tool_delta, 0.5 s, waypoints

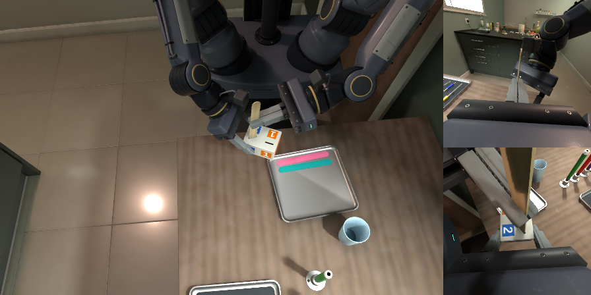R 39 710 389, 60 76 -24, -37 0 -93, 60. L 41 621 381, -94 24 -23, -24 1 97, 1. Camera 857, -5 89 46, 100 5 0

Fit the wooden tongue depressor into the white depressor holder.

R500500500500500500482 L518492487481500506499
